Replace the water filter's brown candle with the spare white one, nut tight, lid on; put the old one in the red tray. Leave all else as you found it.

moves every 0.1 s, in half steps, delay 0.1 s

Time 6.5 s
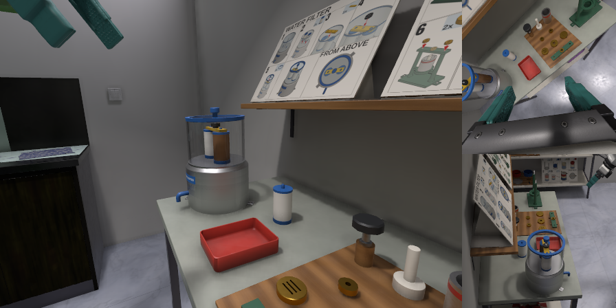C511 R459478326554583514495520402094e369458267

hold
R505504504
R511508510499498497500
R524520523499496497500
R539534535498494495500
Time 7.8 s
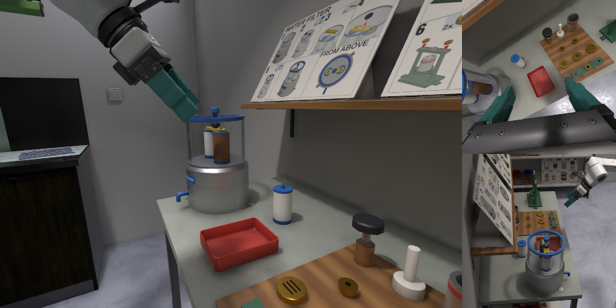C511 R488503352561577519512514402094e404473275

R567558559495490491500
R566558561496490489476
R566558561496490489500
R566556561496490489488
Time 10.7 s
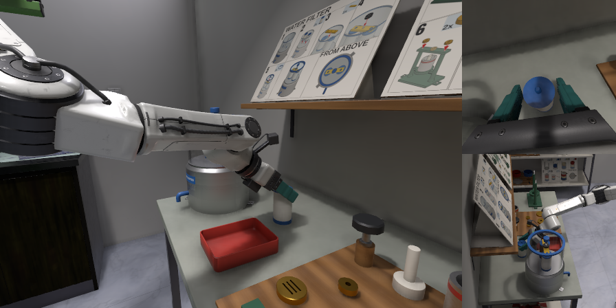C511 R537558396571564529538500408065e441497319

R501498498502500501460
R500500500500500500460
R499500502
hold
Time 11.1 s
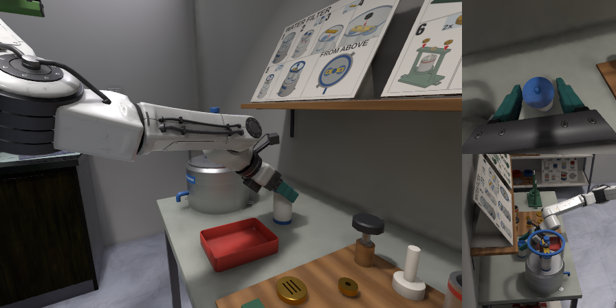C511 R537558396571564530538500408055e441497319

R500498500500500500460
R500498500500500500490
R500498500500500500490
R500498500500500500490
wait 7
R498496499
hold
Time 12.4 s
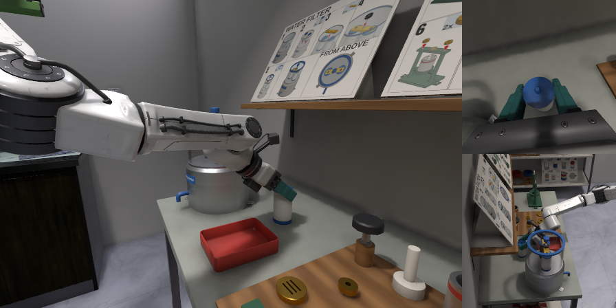C511 R537558396570565529538500408051e442497319

hold
hold
R501490498
R500476496
R502460481
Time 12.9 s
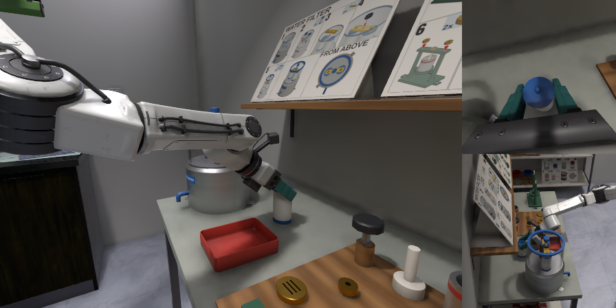C511 R537557395571564529538500408051e442496318

R506452465
R514458435
R517474415e491458446
R520496403e489462450
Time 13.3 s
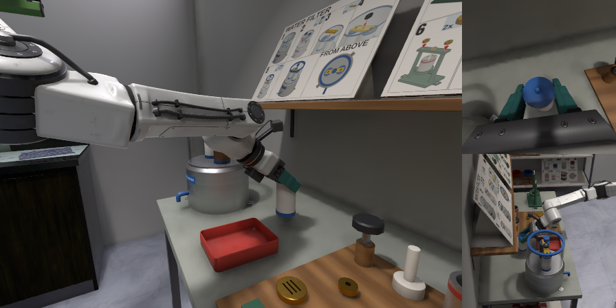C511 R538549386571565529538500408051e440489309

R518516409e489472463
R514536431e491490482
R507542459e496502498
R502538483e499508506
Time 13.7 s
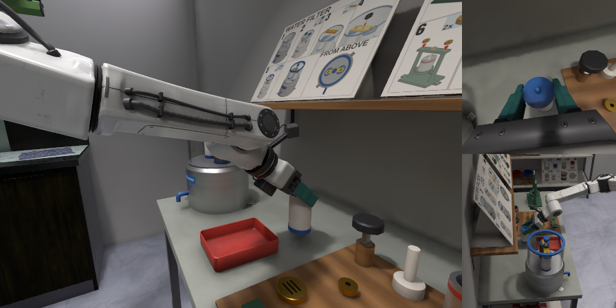C511 R542553370570565530539500408051e439486305

R500524496
R500512500
hold
hold
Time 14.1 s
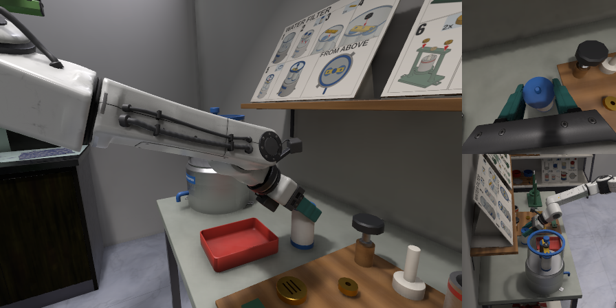C511 R542558368571565529538500408051e439487306

hold
R500498500501500498515
hold
R498498499500500500500
hold
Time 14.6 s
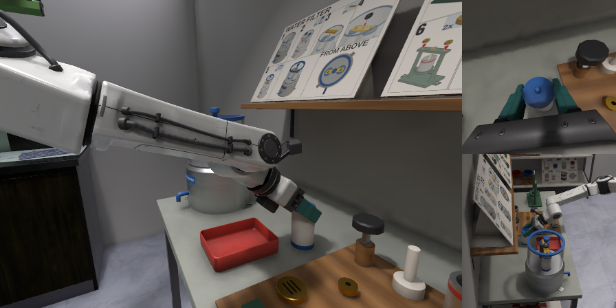C511 R542558368571564530539500408057e439488306

hold
hold
R500500500
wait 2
R495490497
R486478493
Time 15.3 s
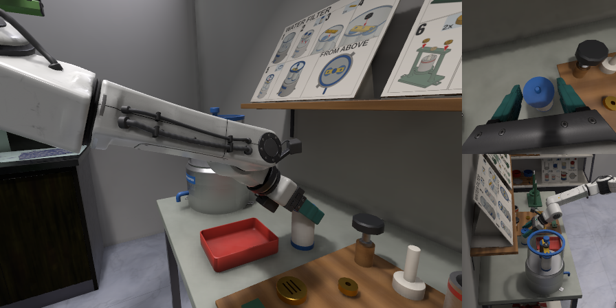C511 R542558368571564530539500408066e438487306

R472458489
R459442489
R445426498500496500500
R437420511500494500500e468474451
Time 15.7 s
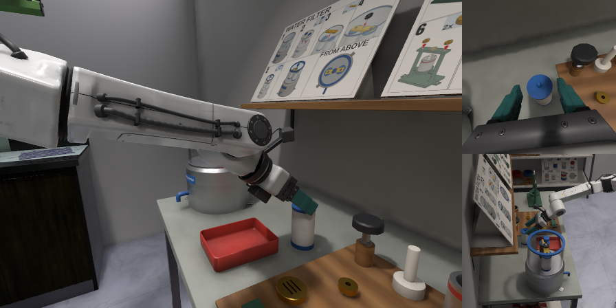C511 R535548366571564530539500408066e431486297

R434418526500492500500
R434422539500490500500
R434422544500490500500
R433422545499490502500
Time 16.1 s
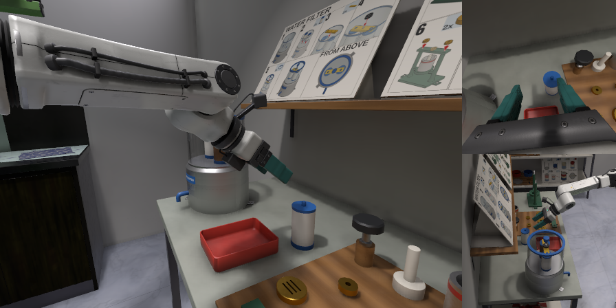C511 R521532372569564534544500410066e426481290

R435422546499490502500
R437422547500490500500e505468489
R435424551502490501500e512468495
R434424553502490501500
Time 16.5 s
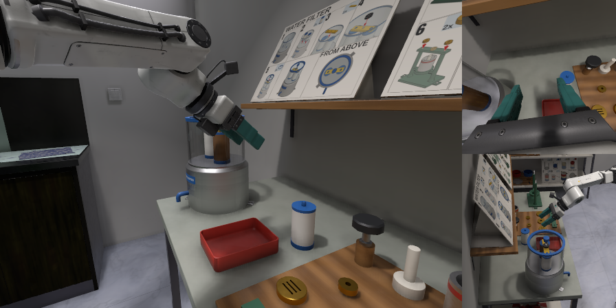C511 R508515381567564538550499413066e427475288

R434430557500490500500
R436434562500490500500
R437442569500490500500
R437446574500488500500e551476536
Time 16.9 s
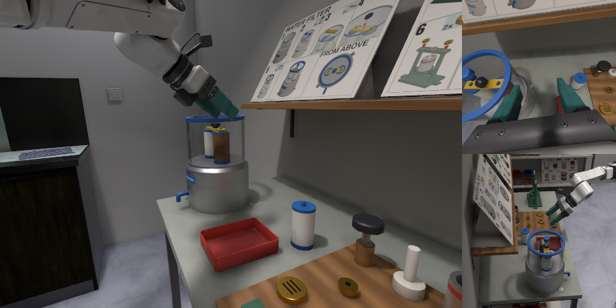C511 R494501394564564543556500417066e433471291

R437450578500488500500e559474547
R441454580500490500500e564478560
R445462576500492500500e561482561
R452466566500492500500
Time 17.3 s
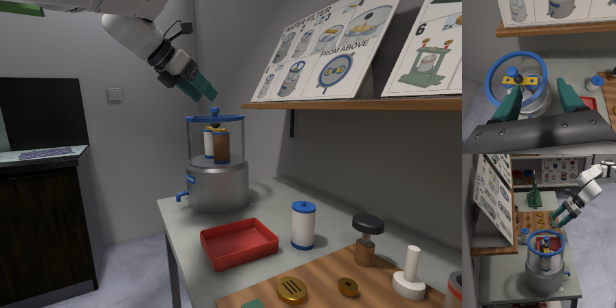C511 R482491410560564548562500422066e446466302

R464474547500494500500
R477484529
R489494513
hold
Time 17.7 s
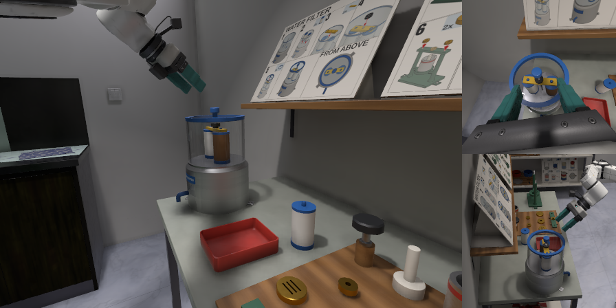C511 R475487419559564549564500424066e452464309

hold
hold
R508506506500498500497
R515514514500498500492
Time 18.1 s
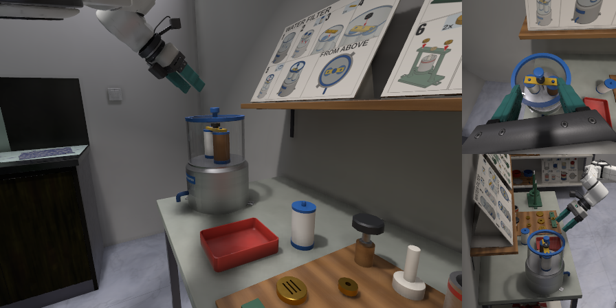C511 R476487419559564550565500424066e452465309

R524526523
R529536527500500500487
R534540530
R536540531500500500494
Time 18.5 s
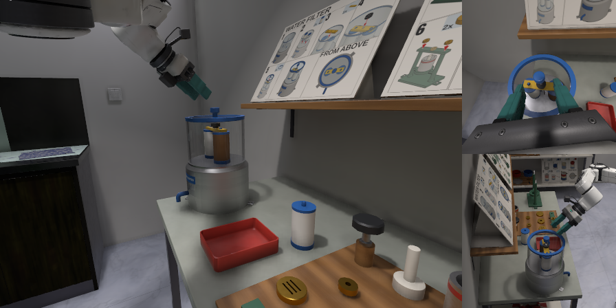C511 R482494425558564550565500424053e453469314

R535540533
R534538530
R526530524
R519520516
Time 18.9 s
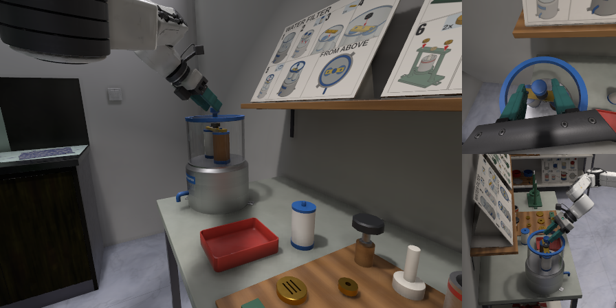C511 R489502431558564550565500424047e455473319

R509510509
R503504504500500500497
R500500500500500500497
R498498499
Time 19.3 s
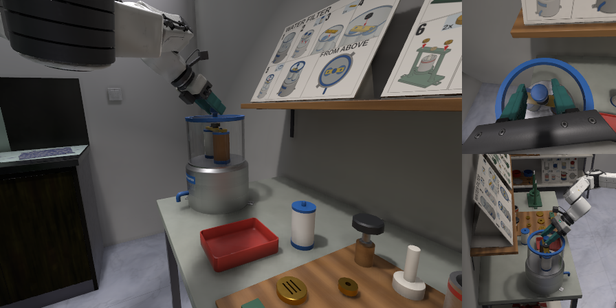C511 R490503432558564550565500424047e455474320

R498498499500500500460
R500498500500500500460
R500500500500500500465
hold
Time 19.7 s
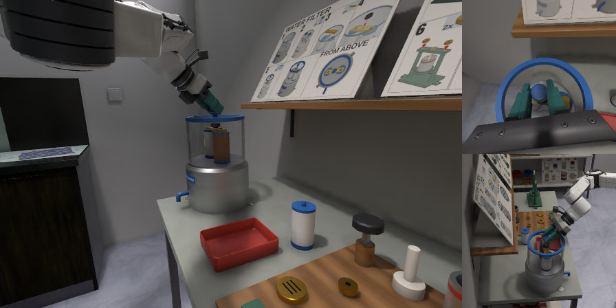C511 R490503432558564550565500424029e455474320

hold
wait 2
R500486500e504486500
R501472498e507478499
R506458487e505470489
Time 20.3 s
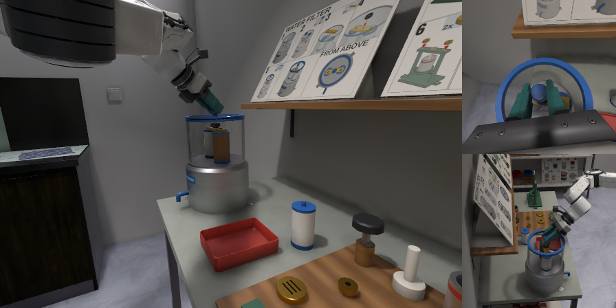C511 R490501432558564550565500424029e456472320

R514452471500502500500
R532464440
R544484415500504500500
R553496401502504501500
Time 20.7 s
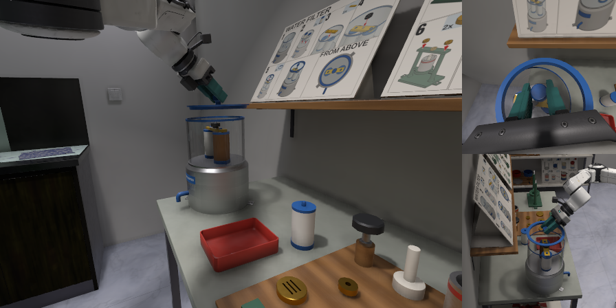C511 R496494421559564549564500423029e452467310

R553498401502504501500
R554500399500504500500e447488430
R553502401e450486438
R555510411500504500500e457494452
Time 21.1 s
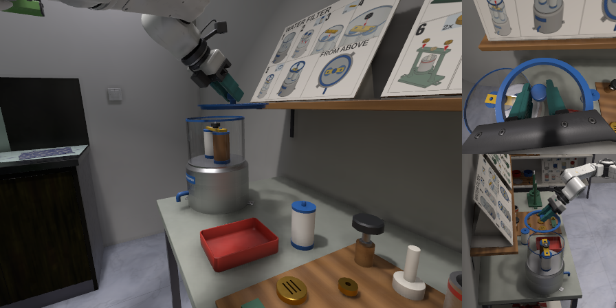C511 R507494400560564547562500422029e441465296

R557520425500504500500e468504469
R555534451500506500500e485514490
R554548475e500524509
R555562507501504498500e518532531
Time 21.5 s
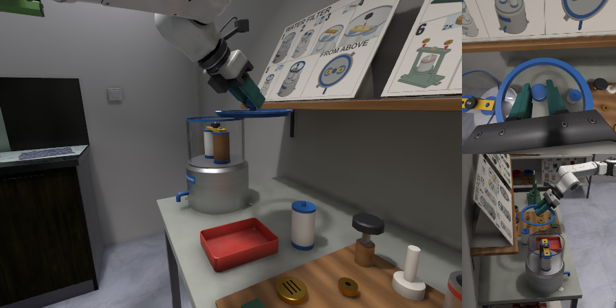C511 R518501389561565546559500420029e437468293

R554576526501504498500
R548586539500504500500
R546590542498506499500
R542594543
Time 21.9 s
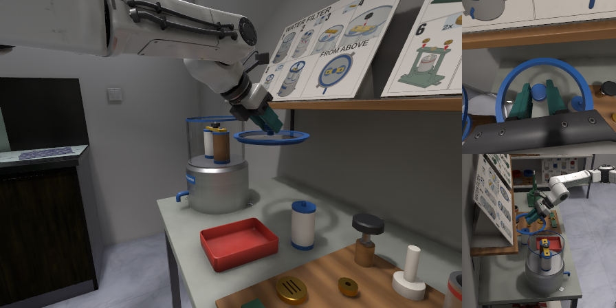C511 R529518395563564544557500418029e443477303

R537598538500504500500
R532602529500504500500
R528604525
R525606521501504498500
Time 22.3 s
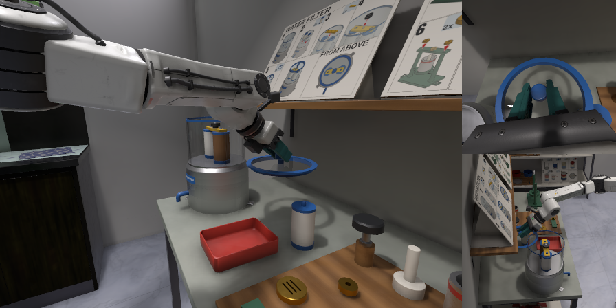C511 R537539402564565542555500417029e446487315

R523606518e507538554
R518600513
R514588509500502500500
R506576505
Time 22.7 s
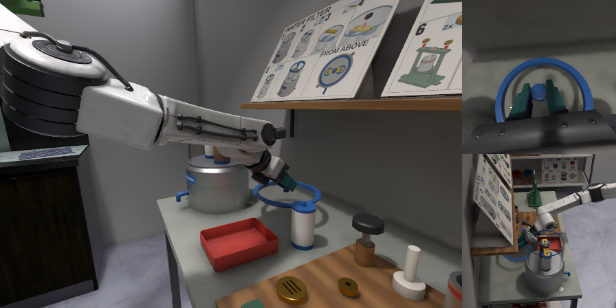C511 R541560404565564541554500416029e447494326

R503562504
R499544502
R499528502
R500512500
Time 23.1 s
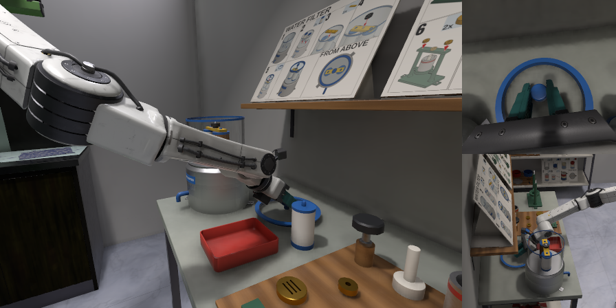C511 R541571405565564541553500415029e448496332

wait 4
R499500502
hold
R496500503
R497500501
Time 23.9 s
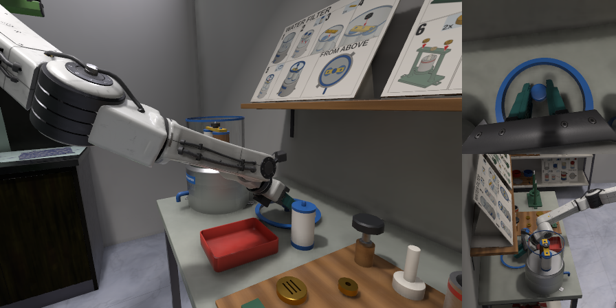C511 R542571405565564541553500415029e447497332

hold
hold
R500500500500500500520
hold
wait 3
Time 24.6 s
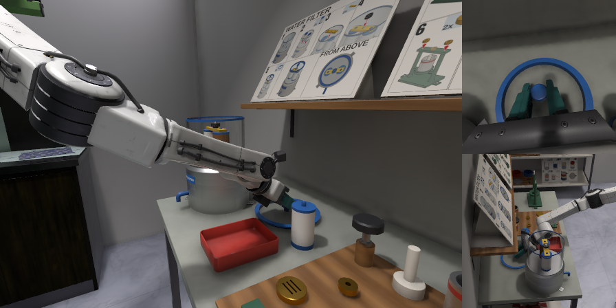C511 R541571405565564541553500415037e447497332

hold
hold
hold
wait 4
R492492494
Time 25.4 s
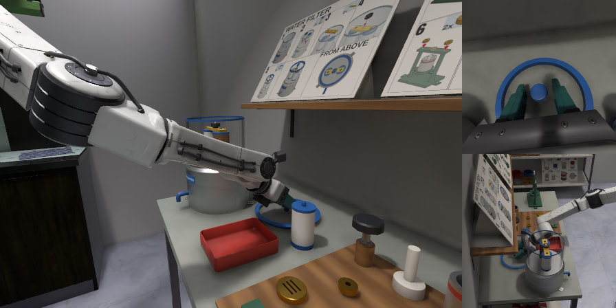C511 R541571405565564541553500415049e447497332

R481482489
R468464478501502503500
R458448473500506504500
R458426468497520510500e462510446
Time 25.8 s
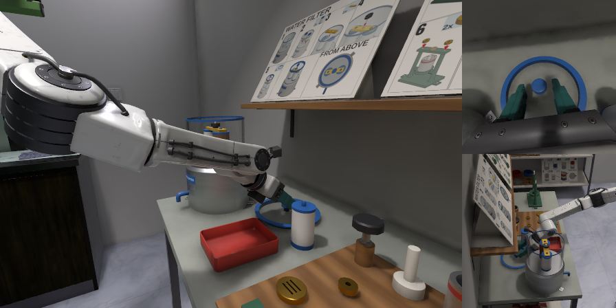C511 R536564401565565540552501414049e442499323

R461410470496536518500e476506468
R471398468496550522500e499492488
R475396470494556526500
R474394476495558529500
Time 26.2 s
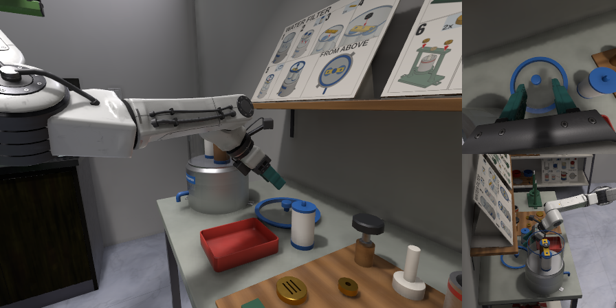C511 R529545395564575518523504403049e440498319

R471394481495558529500
R466396492497558530500
R462398506499560529497e571418546
R457402524502560528500e577392548
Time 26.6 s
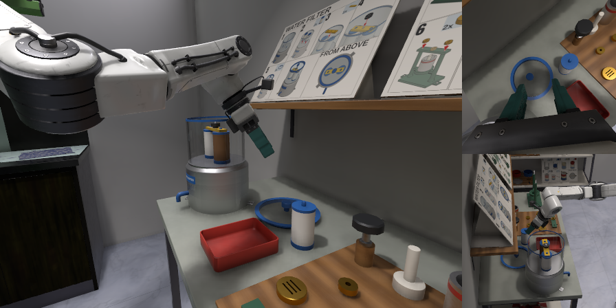C511 R522524393549587493481504402049e452486326

R455406538505558527500e571384555
R449416555509556527500e558396564
R445426567514556527500e545406567
R438440577517560524500e534424568
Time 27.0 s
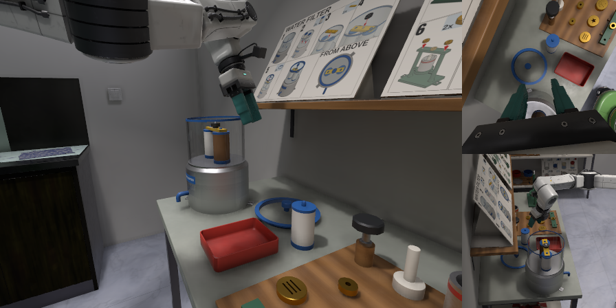C511 R512506403528595484443503418046e464465337

R431456582520562523500e524438561
R425478586521562521500e516452550
R425496586523562520500e510468543
R429516581523556516500e506482529
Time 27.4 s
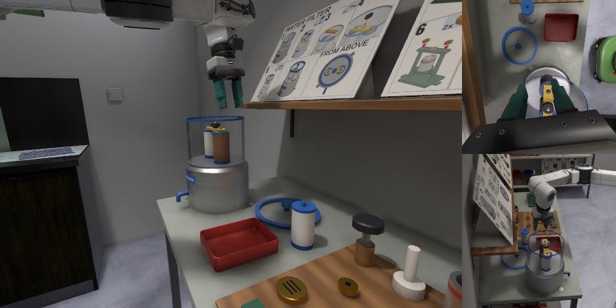C511 R497501420508599491413502451046e468455348

R440532569521548512500e501508521
R458550544514532509500e497534512
R480562523506516505500
R492554507
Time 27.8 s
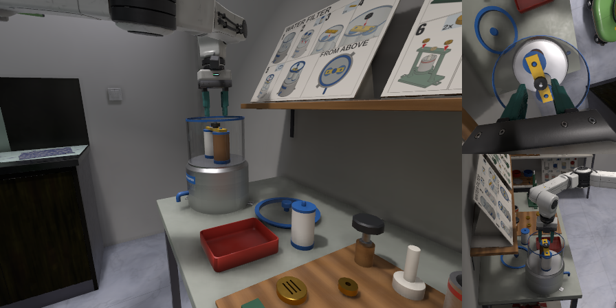C511 R488510430500600499404500474046e467459351

R496536503502500501500
R500516500
hold
R500500500
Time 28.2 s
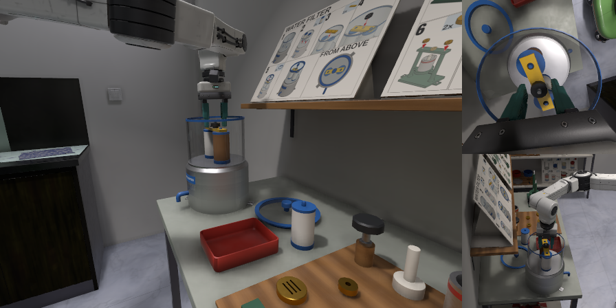C511 R488515430500600500404500474046e467462351

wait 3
R500500500500500500460
R501500498500500500460
R501500498500500500460
hold
R498498499500500500464
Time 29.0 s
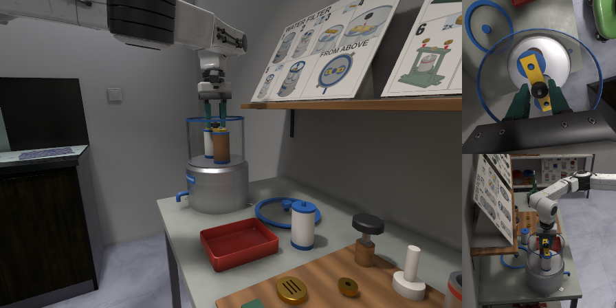C511 R488515430500600500404500474029e467462351

hold
R500498500500492500500
R500498500500456500500
R500498500500414500500
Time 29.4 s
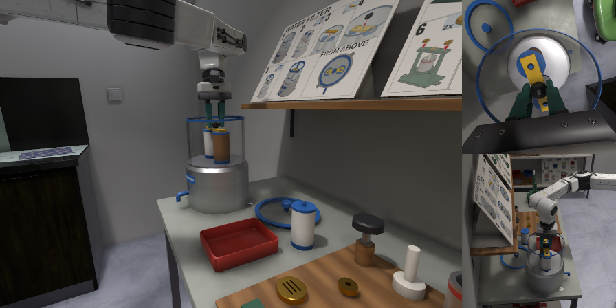C511 R488515430500600500407500462029e467462351

R500498500500392500500
R500498500500388500500
R500498500500388500500
R500498500500388500500
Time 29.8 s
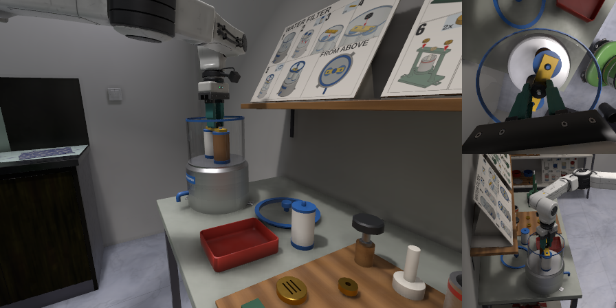C511 R488515430500600500462500408029e467458351

R500498500500388500500
R500498500502388501500e501494498
R500498500502388501500
R500498500500388500500
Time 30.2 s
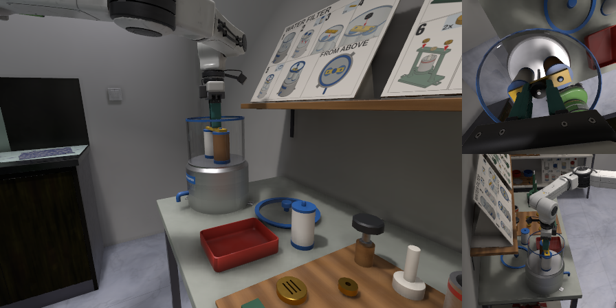C511 R488515430500600500540500408029e468456351

R500498500502390501500
R500498500502390501500
R500498500500388500500
R500498500500388500500e500498500
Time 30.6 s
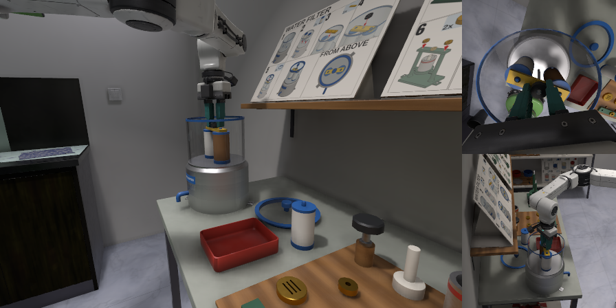C511 R488515430500600500594500465029e468454350

R500498500500388500500
R500498500500388500500
R500498500500388500500
R500498500499388502500
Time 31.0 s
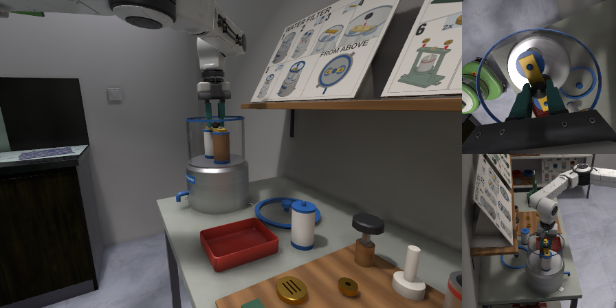C511 R488515430501600500590499543029e468453350

R500498500499388502500
R500498500500388500500
R500498500500388500500
R502498501500388500500e500498500
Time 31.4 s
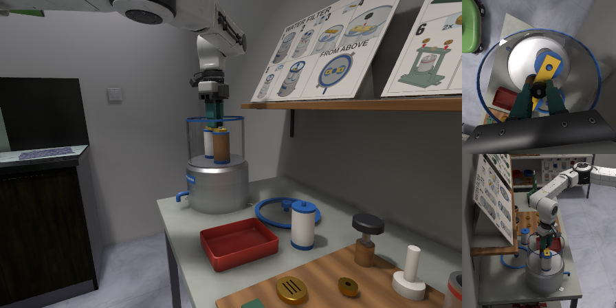C511 R488515430500600500532500595029e468451350

R502498501500388500500
R502498501500388500500
R502498501500388500500
R502498501500394500510
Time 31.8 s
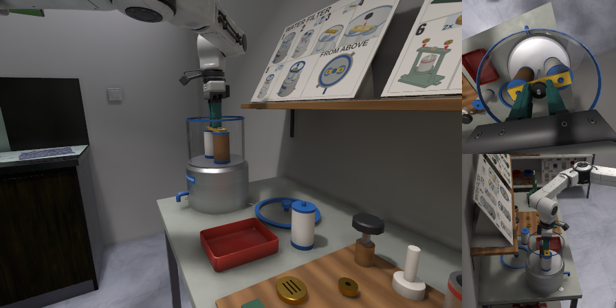C511 R488515430500600500454500589029e468451350

R502498501500432500509
R502498501500474500500
hold
hold
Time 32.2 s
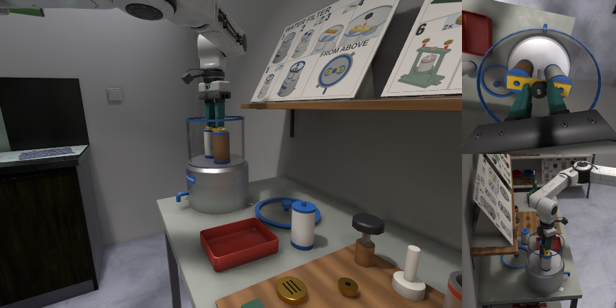C511 R488515430500600500429500571038e468450351

R498500499
R498500499500508500500
R498500499500544500500
R500500500500584500500e499508497
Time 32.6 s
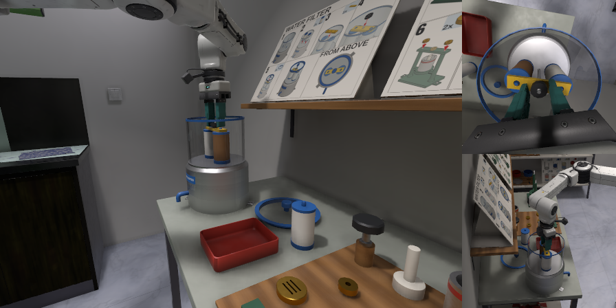C511 R488515430500600500438500579038e468450351

R500500500500606500500
R500500500500610500500
R500498500500610500500
R498498499500610500500e499508497
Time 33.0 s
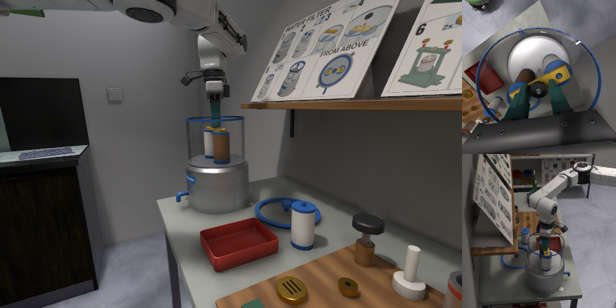C511 R488515430500600500511500599038e468451351

R498498499500610500500
R500500500500610500500
R500500500500612500500
R500500500500612500500
